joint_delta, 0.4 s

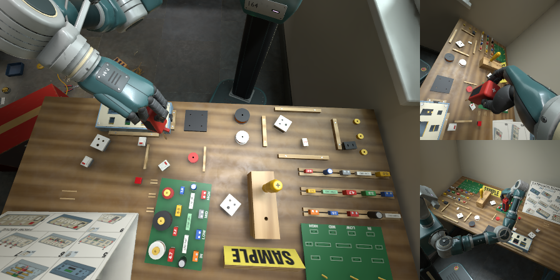R joints 85 27 -44 62 97 -106 -52, 605 -107 293, 0 1 -100, -4 100 1, 36, tips 15 21 124, 24 71 125, 6 71 125, -10 42 56, -22 42 51. Torso joints 641. Base. Camera 733 93 667, -30 -12 -95, -40 92 1

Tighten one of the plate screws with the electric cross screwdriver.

R480535510568489531585485t504539485i498479494m499480493r500500500l501500500
